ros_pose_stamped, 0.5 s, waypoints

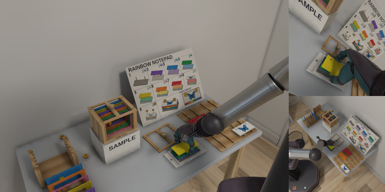R 463 238 49, 2 -2 -100, 77 64 0, 55, tips 15 10 124, 24 80 125, 7 80 125, -10 41 61, -22 40 55. Base. Camera -268 314 811, 81 10 -57, 12 -99 -1
pose: {position: {x: 0.4629, y: 0.2378, z: 0.0487}, orientation: {x: 0.426, y: 0.905, z: -0.006, w: 0.014}}
gripper: {position: 0.0549}
thumb: {thumb_x: 0.0148, thumb_y: 0.0096, thumb_z: 0.1244}
index: {index_x: 0.0235, index_y: 0.0796, index_z: 0.1252}
middle: {middle_x: 0.0066, middle_y: 0.0795, middle_z: 0.1254}
ring: {ring_x: -0.0096, ring_y: 0.0412, ring_z: 0.0610}
little: {little_x: -0.0215, little_y: 0.0403, little_z: 0.0555}
base: {forward: 0.0000, left: 0.0000, turn_left: 0.000}

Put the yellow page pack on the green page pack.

pose: {position: {x: 0.4639, y: 0.2371, z: 0.0457}, orientation: {x: 0.426, y: 0.905, z: -0.006, w: 0.014}}
gripper: {position: 0.0400}
thumb: {thumb_x: 0.0150, thumb_y: 0.0144, thumb_z: 0.1243}
index: {index_x: 0.0233, index_y: 0.0772, index_z: 0.1250}
middle: {middle_x: 0.0065, middle_y: 0.0776, middle_z: 0.1250}
ring: {ring_x: -0.0097, ring_y: 0.0409, ring_z: 0.0611}
little: {little_x: -0.0213, little_y: 0.0403, little_z: 0.0555}
